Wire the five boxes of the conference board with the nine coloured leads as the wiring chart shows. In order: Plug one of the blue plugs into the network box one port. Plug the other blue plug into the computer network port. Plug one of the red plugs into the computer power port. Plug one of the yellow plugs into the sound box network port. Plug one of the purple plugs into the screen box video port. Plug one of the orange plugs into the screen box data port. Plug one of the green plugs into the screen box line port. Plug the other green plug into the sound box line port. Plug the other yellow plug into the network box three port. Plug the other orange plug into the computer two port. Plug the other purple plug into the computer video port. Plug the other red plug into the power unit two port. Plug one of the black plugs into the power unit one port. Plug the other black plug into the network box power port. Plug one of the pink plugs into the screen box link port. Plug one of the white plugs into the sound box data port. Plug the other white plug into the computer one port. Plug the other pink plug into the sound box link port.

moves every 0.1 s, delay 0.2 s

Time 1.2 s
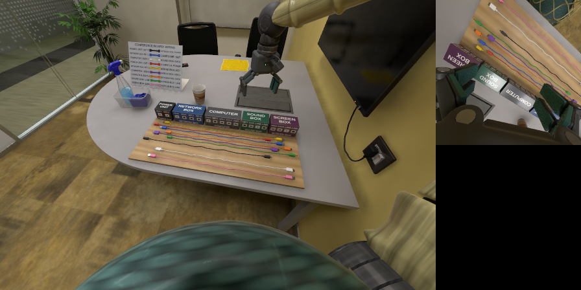C549 R539585395499600500401499485112e610480312

hold
R500498500
R500495500e500495500
R499490499e500490500
R499486499e500485501
R499481500e500481501
R500477500e500478500
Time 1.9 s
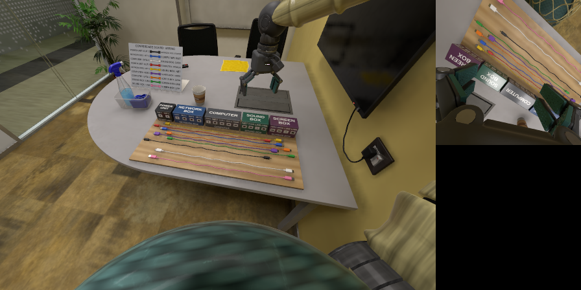C549 R539585395499600500401499485112e610480312

R500474500e500477498
R500475499e500478498
R499477499e500479499
R499478500e500479500
R499478500e499479500
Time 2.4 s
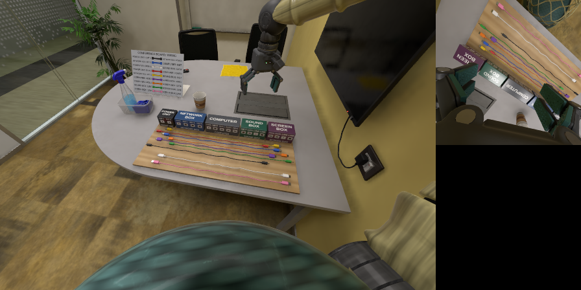C549 R539584395499600500401499485112e611480312

R500480500e500480500
R500482500e500481501
R500480500e500480500
R499480500e500480500
R499479499e500480500
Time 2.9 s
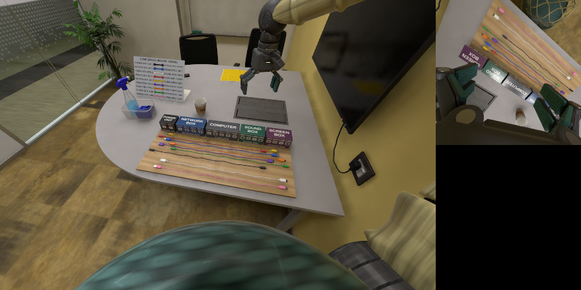C549 R539583395499600500401499485112e611479312

R499480499e500480500
R500480500e500480500
R500481500e500480501
R500479500e500479500
R499479500e500479500
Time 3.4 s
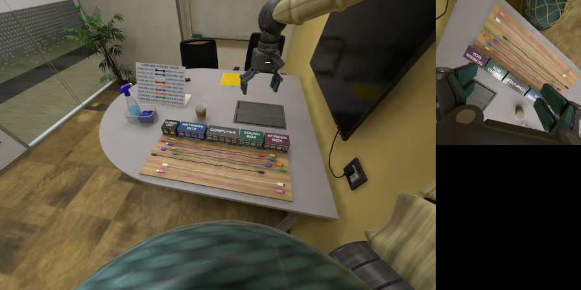C549 R539583395499600500401499485112e610480312

R499479499e500479500
R499479500e500479500
R500480500e500480500
R500480500e500480500
R500480499e500480500
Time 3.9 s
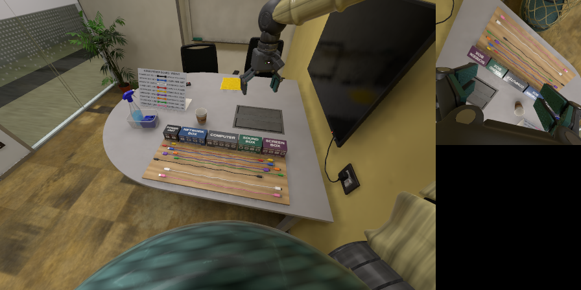C549 R539584395499600500401499485112e610480312

R499481499e500480501
R499485500e500481503
R499490500e500487502
R500496500e500495500
hold
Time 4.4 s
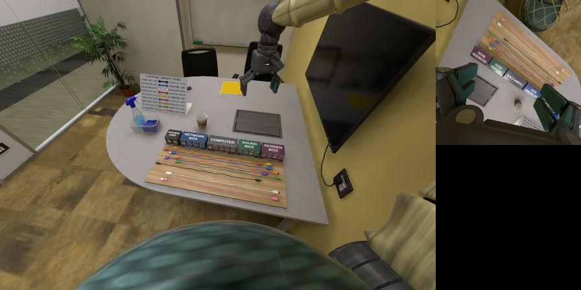C549 R539585395499600500401499485112e610481312

hold
hold
hold
B501500503
B503500514
B507500531
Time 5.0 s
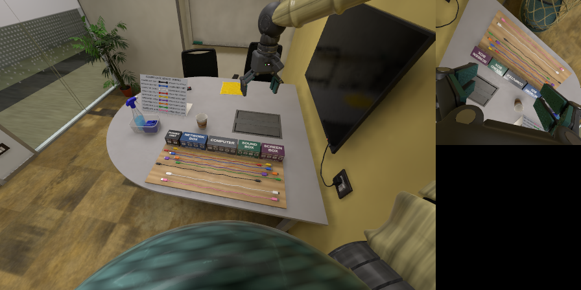C549 R539585395499600500401499485112e610480312

R496501502 B510500543
B510500546
B508500537
B505500520
R503497496
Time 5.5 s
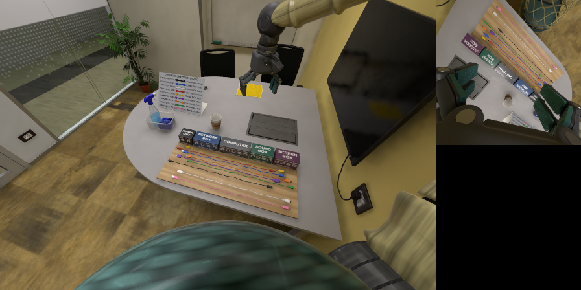C549 R538586395499600499401499485112e610480312

R504498497
hold
hold
hold
R499499499
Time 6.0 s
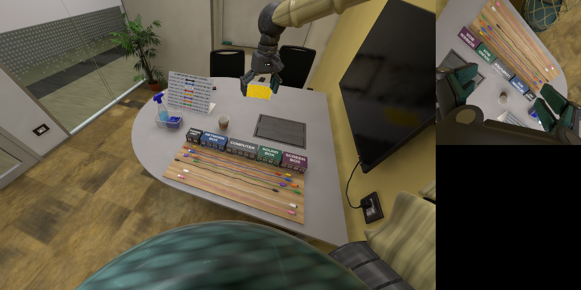C549 R539585395499600500401499485112e610480312

hold
hold
hold
hold
R499500500
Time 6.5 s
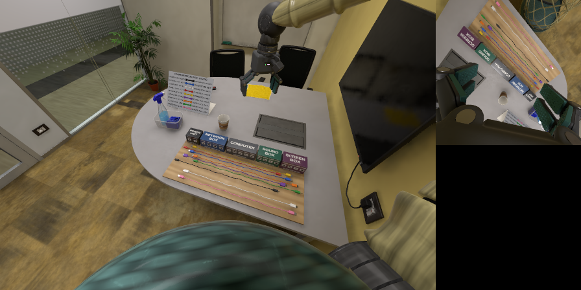C549 R539585395499600500401499485112e610480312

R498501500
R497503502499499500500e494499503
R495506504499497500500e490498506
R492508505499496500500e487498508
R490509506499496500500e483498510
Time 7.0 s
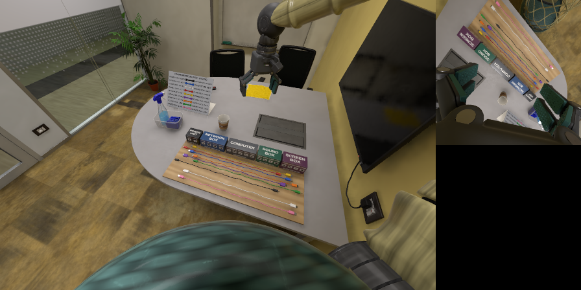C549 R538586396499600499401499484112e609479313

R489511507498496500500e480498512
R487514508498495500500e477499514
R485517509498494500500e474500515
R483518510498493500500e470500516
R482520511498493500500e467501517
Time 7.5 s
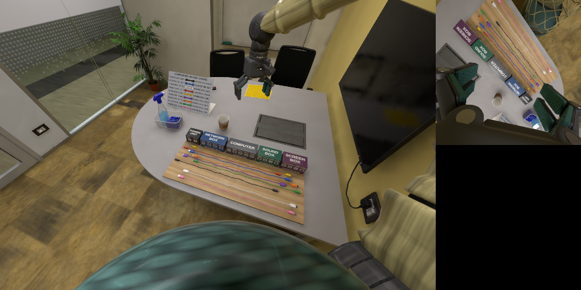C549 R533592400499600496403498476112e599479319

R480522512499492500500e465502518
R479524512499492500500e463504519
R477526513499491500500e460506519
R475528512499490501500e458508519
R474529512500490501500e457509518
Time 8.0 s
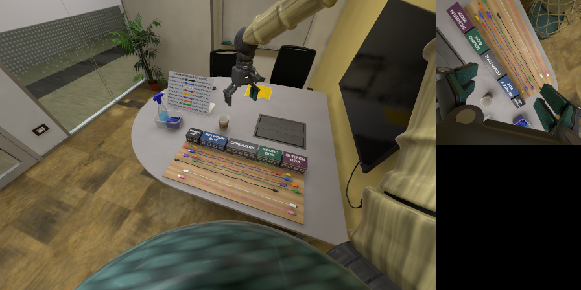C549 R523604406500600492407497463112e580480329

R473531512500490501500e455512518
R471532512500489501500e454514517
R469533511501489500500e453516516
R469534510501489500500e453517514
R468534509502488501500e454520513
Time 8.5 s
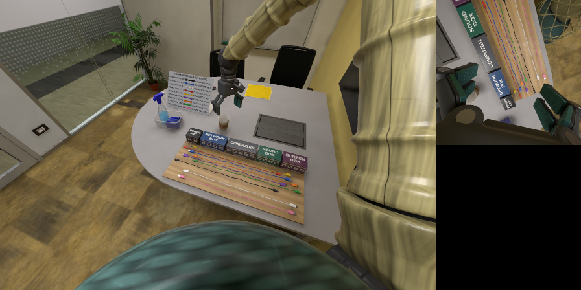C549 R509620413501600490416495445112e556487340

R467534508502488501500e455520510
R468534506502488501500e456521509
R467533504502488501500e457522507
R467532503502488501500e459523505
R468531502502488501500e461523503
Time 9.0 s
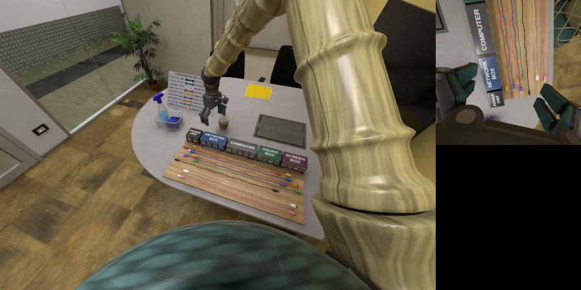C549 R491640418502600492431496428112e531498347

R469529501502489502500e464521501
R470528499503490502500e467520500
R472526498503491501500e470519499
R473523498502491501500e472518498
R476521497502491501500e476516498
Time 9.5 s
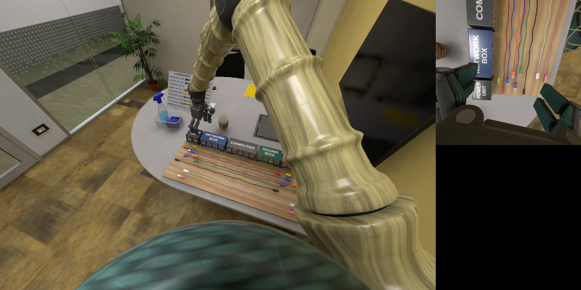C549 R474656419501600496448497415112e510511349

R479519497502493501500e479515498
R482516496501494501500e482513498
R485512497501495501500e487510498
R488509497501496501500e490507498
R493506498
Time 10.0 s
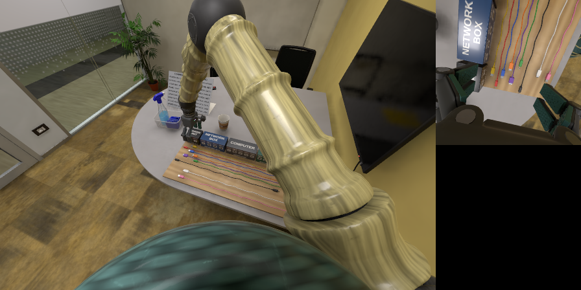C549 R462668418501600499462499408112e497520348

R496503499501499500500
hold
hold
hold
hold
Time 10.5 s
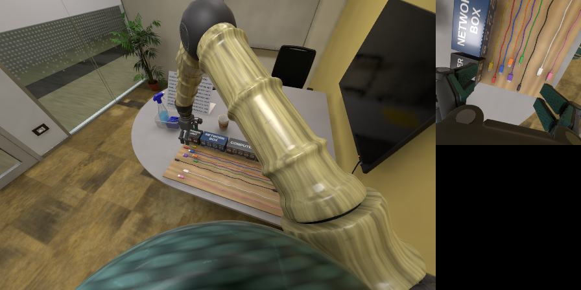C549 R458671417500600500466500406112e493523348

R501512505500500500470e508511509
R501525509500500500460e515525519
R501539511500500500460e518537524
R501546513500500500460e511544521
R500549509500500501460
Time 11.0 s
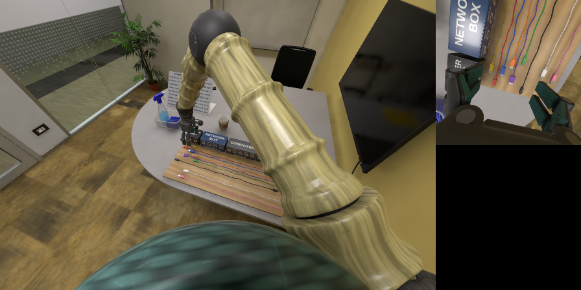C549 R458678420500600500466500406086e497528352

R499546504501500501475
R499537501
R500526500
R500516500
R500509499
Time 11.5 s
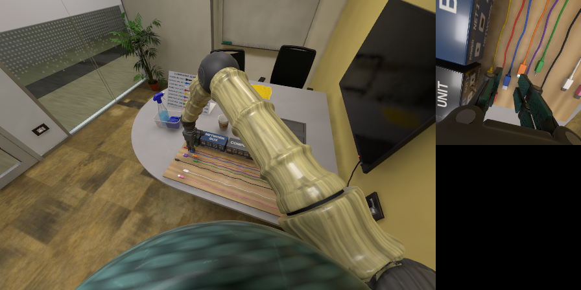C549 R458702424500600500466500406033e499550359

R500505500
R500503500
hold
hold
R499500500
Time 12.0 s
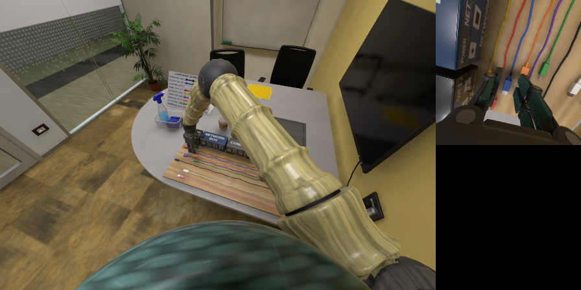C549 R458706424500600500466500406033e499555360

hold
R500500500500500500488
R499501500
R498503500
R498504499
R498503500
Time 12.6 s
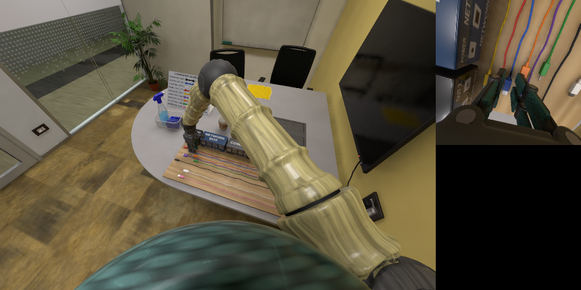C549 R458706424500600500466500406021e498555360

R499504500
R500505499
R500506499
R500505500
R500505500
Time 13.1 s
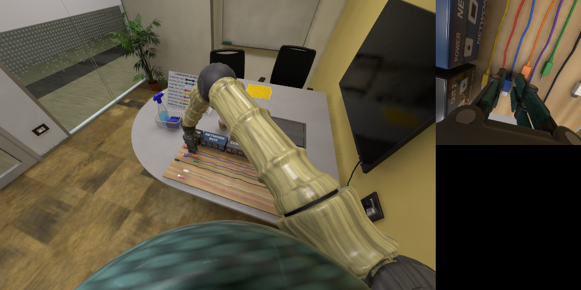C549 R457709424500600500466500406021e498558360

R500500500
hold
hold
hold
hold
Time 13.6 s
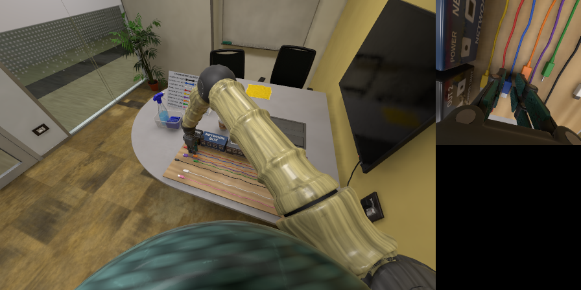C549 R457710424500600500466500406021e498559360

hold
R500500500500500500479
hold
hold
hold
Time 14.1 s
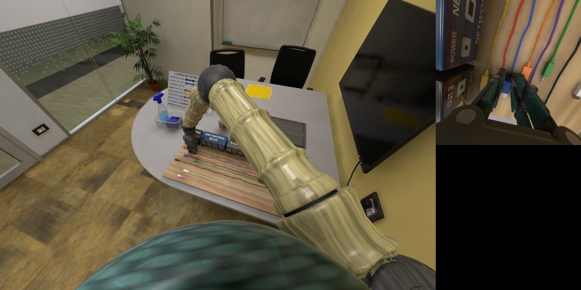C549 R457710424500600500466500406020e498559360

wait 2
R499499500500501500500
R500499501
R501499503
R502499505500500499510
R502500504500500499507
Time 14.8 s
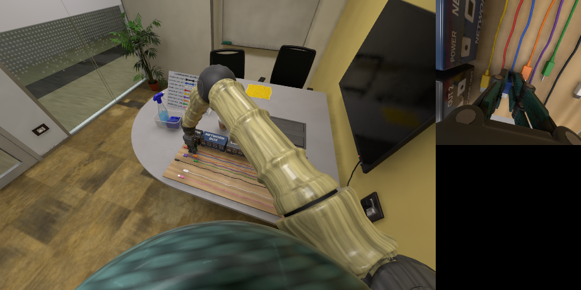C549 R457710424500600500465500406014e498559360

R501500501500500500500
hold
R500499500
hold
hold
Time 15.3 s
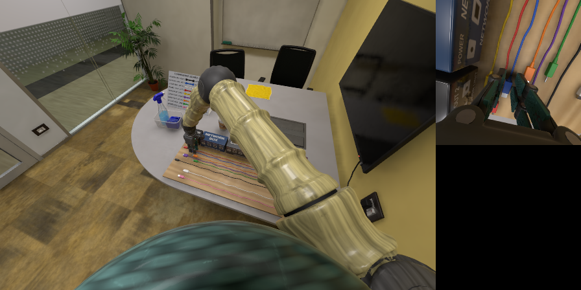C549 R458710425500600500465500406021e498560360

R500501500
R500503500
R500504500
R500505500
R499505500
R499505499
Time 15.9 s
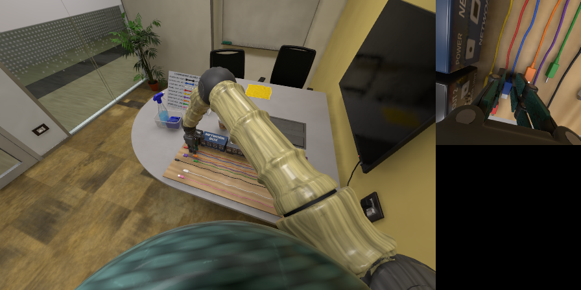C549 R458711426500600500465500406021e498561361

R500500500
hold
hold
R500500499
hold
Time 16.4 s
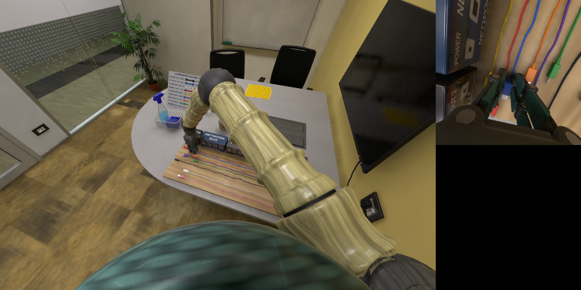C549 R458711426500600500465500406021e498562361

hold
R500500500500500500479
hold
hold
hold
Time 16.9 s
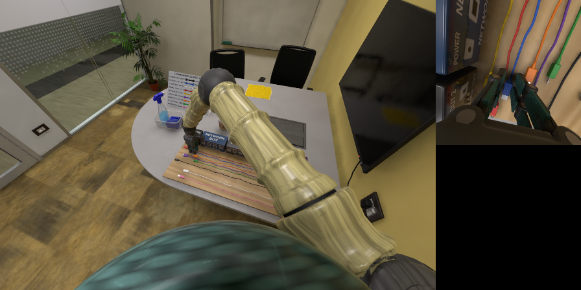C549 R458711426500600500465500406020e498561361

hold
hold
R504484498500502500500
R509469496500506500500
R513466495500515500500
R515475494499524500500
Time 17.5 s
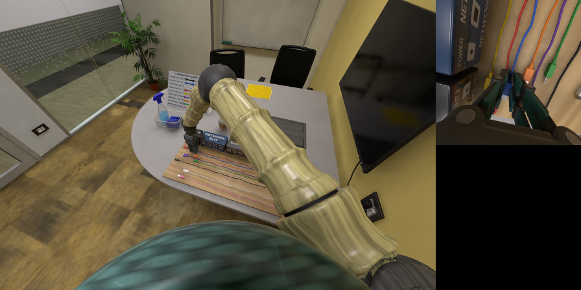C549 R459707425500600501462501407014e498559360

R514484495499529500500
R513491496500530500500
R512495496500530500500e499490497
R511496496499529500500e502493499
R512498495499529500500e499494498
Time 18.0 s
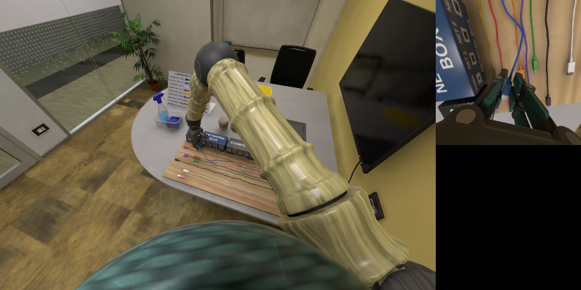C549 R467697422500600501423500436014e497544357

R512499496500530499500e501494499
R511500496500529499500
R511501497500529500500
R512503497500529500500e502498500
R512504498500529500500e504499501
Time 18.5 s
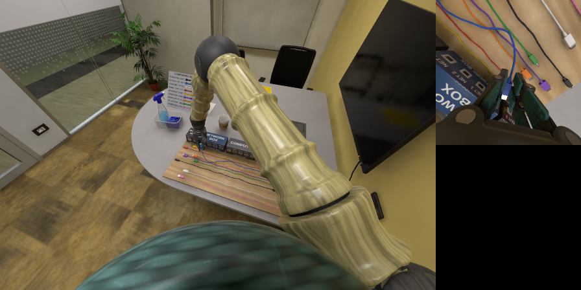C549 R473696420500600500402500481014e498540357

R511507500500525500500
R509510502500520500500
R505511503500512500500
R503510504500505500500
R502508503
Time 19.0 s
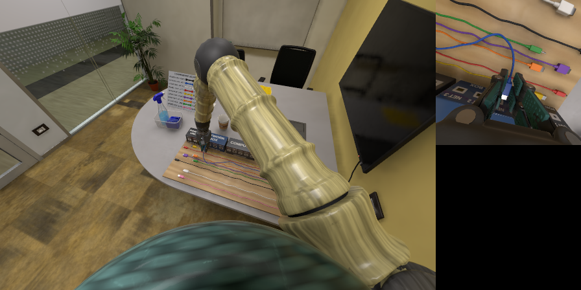C549 R479700420500600500406500533014e498542357

R501505502
hold
hold
hold
R501499500
R503499502
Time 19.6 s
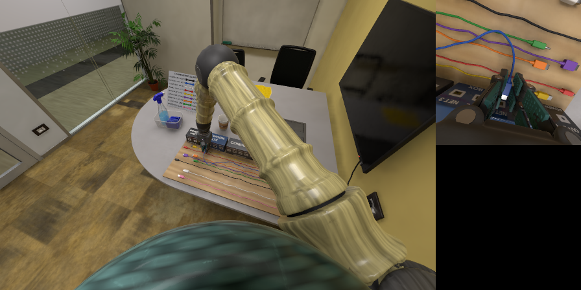C549 R480703421500600500406500535014e498546358

R504498504
R503499504
R503499504
R502500505
R502500505
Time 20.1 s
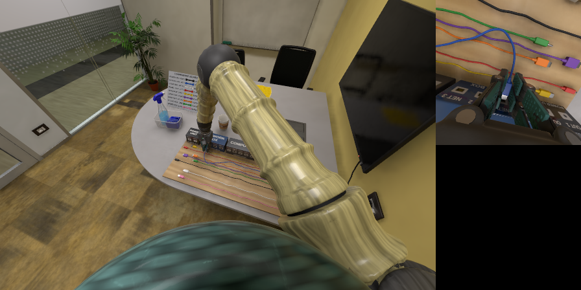C549 R481703423500600500406500535014e499546358

R502500504
R502499504
R502499505
R502499506
R502499506
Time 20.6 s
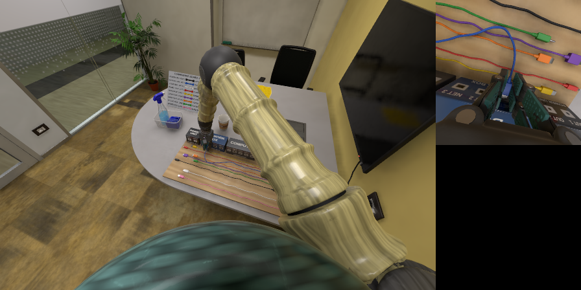C549 R482703425500600499406500535014e500547359

R502499506
R503499507
R503499507
hold
hold
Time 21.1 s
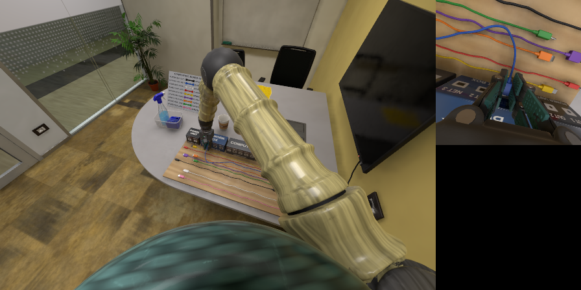C549 R482703427500600498406500535014e501548360

R501499503
hold
R501499504
R502499505
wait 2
R501499502
R500500500501500500510
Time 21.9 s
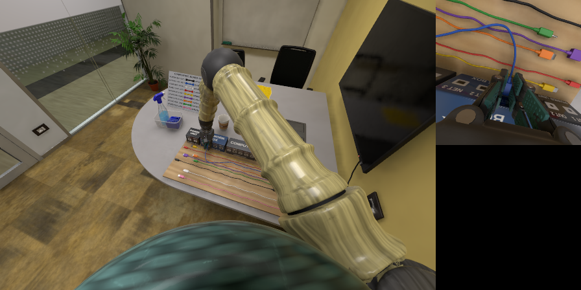C549 R483703427500600499406500535014e501548360

R500500500501500500507
hold
hold
R500497499
R501484495500501500500
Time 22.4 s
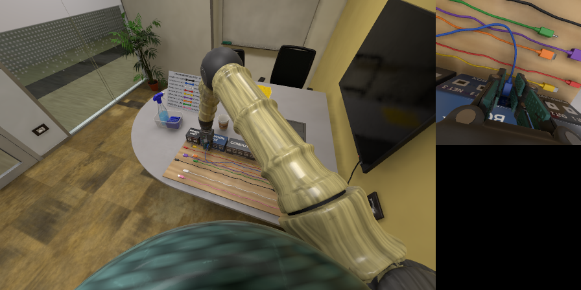C549 R483703427500600500406500535021e501548360

R506472489500504500500
R525473481500510500500
R544482475500517500503
R554492474499520500500
R558499475499521500504
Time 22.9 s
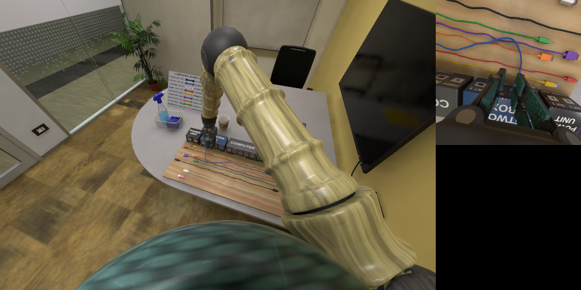C549 R490693421500600501411500545021e503536358

R558502475499522500500
R557501474499522500500
R558501474500521499500
R558502475500521499500
R558501475499522500500
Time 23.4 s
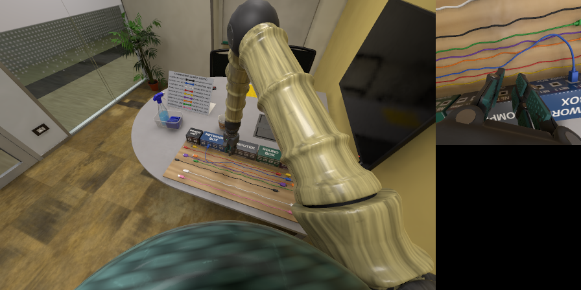C549 R521692406499600500436499577025e518525359

R557501475499521500503
R557501475500521500500
R557501474500521499504
R557501474499521499500
R558501475499522500500
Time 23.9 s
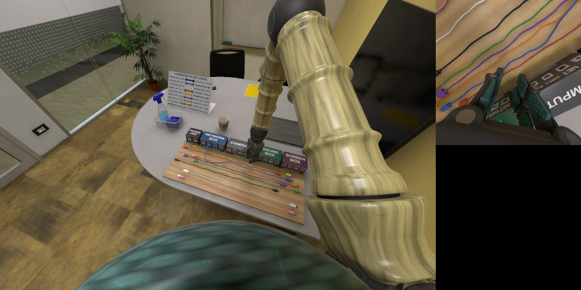C549 R553693392500600501473499596029e541520361

R558501475500522500500
R558502474500521500503
R557503474500520500500
R554506476500520499500
R542515482500516499500
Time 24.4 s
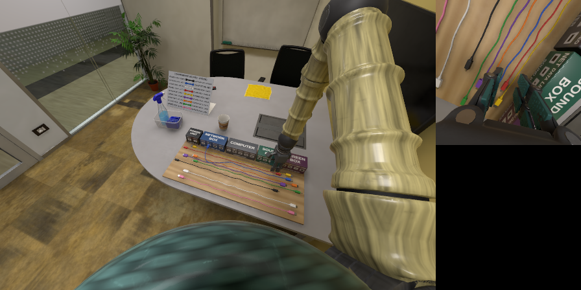C549 R585694377499600500513500599032e570518359

R527524488500510499500
R513522494499505500500
R503515498
R499508500
R499504499501500499500
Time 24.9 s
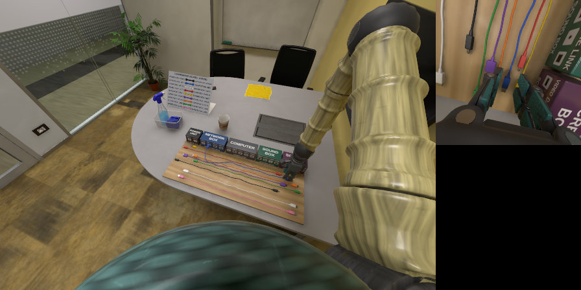C549 R601703370499600500534501594033e591526358

R499501500
hold
hold
hold
hold
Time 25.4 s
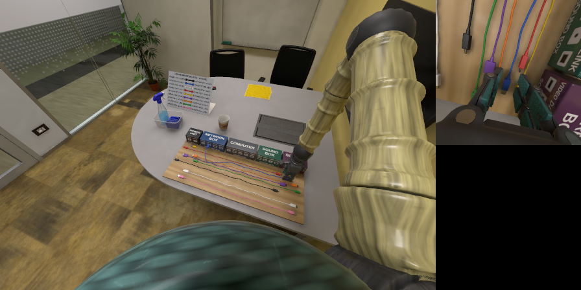C549 R601706370500600500534500594033e592529358

hold
hold
R499499500
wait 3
R500501499500500500488
R501503498
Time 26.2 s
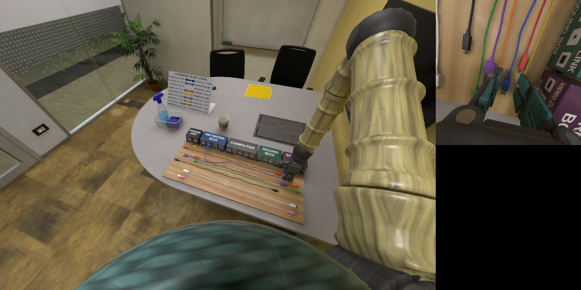C549 R601705370500600500534500594032e592528358

R502504498500501500500
R502504498
R501504498500501500500
R500504499
R500505500
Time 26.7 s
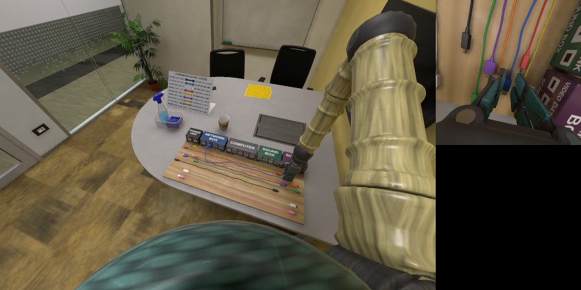C549 R601707369500600500535500594020e594530358

R500505499
R500505499
R500505500
R500504500
R499504499
